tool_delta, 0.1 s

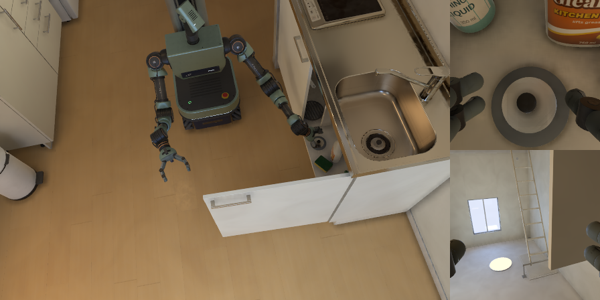R -405 1561 655, 45 1 -89, 89 1 45, 105, tips 0 -62 146, 12 61 146, -12 61 147. L 376 1969 1014, 61 79 7, -14 19 -97, 71, tips 0 44 145, 12 -44 146, -12 -43 147. Camera 2041, -10 89 44, 99 11 0

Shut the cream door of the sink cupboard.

R500500500500500500499t500500500i500500501m500500500 L491501515500500500477t500488500i500512500m500512500
